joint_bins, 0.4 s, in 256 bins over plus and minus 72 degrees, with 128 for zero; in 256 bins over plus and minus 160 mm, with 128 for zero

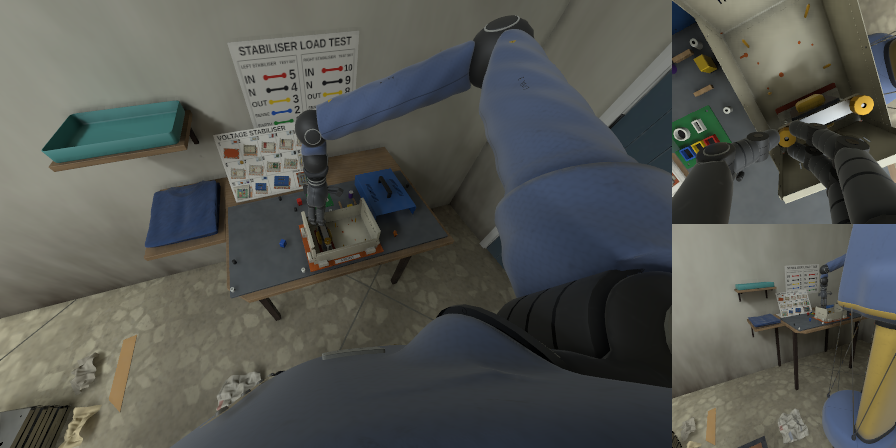R joints 97 33 -114 113 -69 -3 18, 668 -130 898, 0 0 -100, -88 48 0, 10, tips 0 -17 176, 15 16 177, -15 16 178. Torso joints 764. Base. Head -17 53. Camera 130 -29 1571, 58 -18 -80, -30 -96 0

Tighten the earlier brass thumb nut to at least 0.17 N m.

128 128 128 127 128 128 130 0 128 128 128 128 128 128 128 128 128 128 128 128 128 128 128
